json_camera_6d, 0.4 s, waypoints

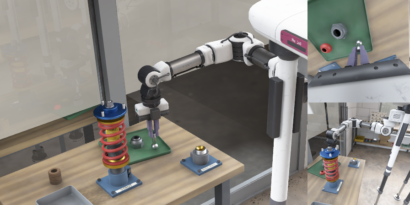R 0 111 1852, 7 89 45, 93 -21 29, 10. Base. Camera 991, -7 -89 -44
{"arm": {"position": [0.000, 0.111, 1.852], "rotation": [-0.350, -0.397, 0.848, 0.934, -0.211, 0.287], "gripper": 0.010}, "base": [0.000, 0.000, 0.000]}

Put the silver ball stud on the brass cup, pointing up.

{"arm": {"position": [0.029, 0.079, 1.811], "rotation": [-0.399, -0.385, 0.832, 0.915, -0.230, 0.332], "gripper": 0.007}, "base": [0.000, 0.000, 0.000]}
